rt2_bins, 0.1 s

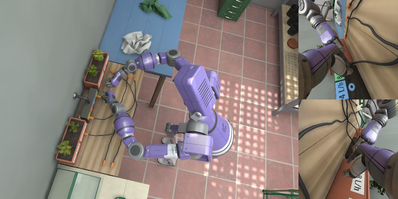R 665 -198 51, 77 0 -64, 0 100 0, 15, tips 14 25 125, 15 68 125, 6 43 74, -10 40 66. L 662 -79 53, 76 0 -65, 0 100 0, 1, tips 15 -34 124, 16 -57 126, 7 -44 74, -10 -41 66. Base. Camera 417 487 1541, -4 -39 -92, -97 -21 13

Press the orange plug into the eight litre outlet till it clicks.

0 128 128 128 128 128 128 214 128 128 128 128 128 128 128 128 128 128 128 128 128 128 128 128 128 128 255 128 127 128 128 127 128 128 128 128 128 128 128 128 128 128
